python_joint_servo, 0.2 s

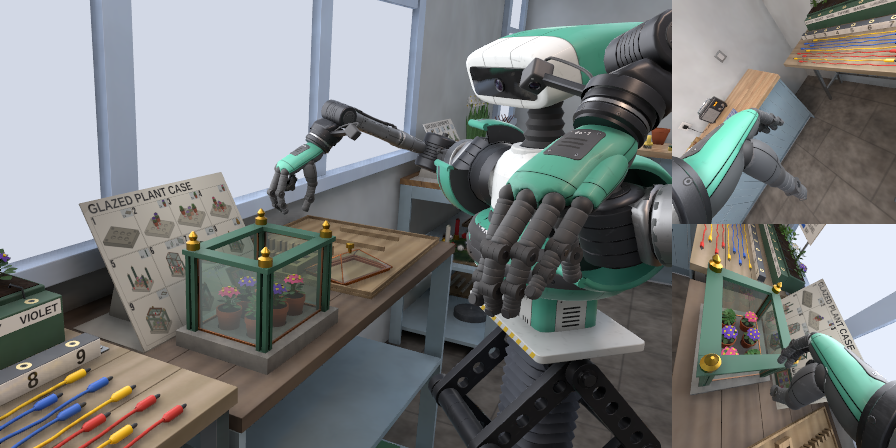R joints 133 100 -110 128 88 -72 14, 400 -336 235, 0 0 -100, 96 28 0, 36, tips 15 21 124, 23 72 125, 6 72 125, -10 40 66, -22 39 60. L joints 72 125 -36 121 102 -81 30, 299 485 372, 0 1 -100, -91 -42 0, 96, tips 15 12 123, 21 -106 124, 4 -106 125, -13 -107 122, -28 -104 102. Torso joints 287. Base. Camera 562 937 550, -19 -95 -26, -98 18 5
right.servo_j([2.316, 1.744, -1.912, 2.241, 1.532, -1.255, 0.246])
right.gripper.move(0.036)
right.move_thumb(0.015, 0.021, 0.124)
right.move_index(0.023, 0.072, 0.125)
right.move_middle(0.006, 0.072, 0.125)
right.move_ring(-0.010, 0.040, 0.066)
right.move_little(-0.022, 0.039, 0.060)
left.servo_j([1.260, 2.183, -0.620, 2.104, 1.776, -1.408, 0.528])
left.gripper.move(0.096)
left.move_thumb(0.015, 0.012, 0.123)
left.move_index(0.021, -0.106, 0.124)
left.move_middle(0.004, -0.106, 0.125)
left.move_ring(-0.013, -0.107, 0.122)
left.move_little(-0.028, -0.104, 0.102)
torso.move(0.287)
base.move(0.000, 0.000, 0.000)

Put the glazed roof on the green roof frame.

right.servo_j([2.378, 1.944, -1.944, 2.225, 1.618, -1.333, -0.085])
right.move_ring(-0.010, 0.041, 0.065)
right.move_little(-0.021, 0.039, 0.060)
left.servo_j([1.259, 2.183, -0.620, 2.105, 1.774, -1.408, 0.529])
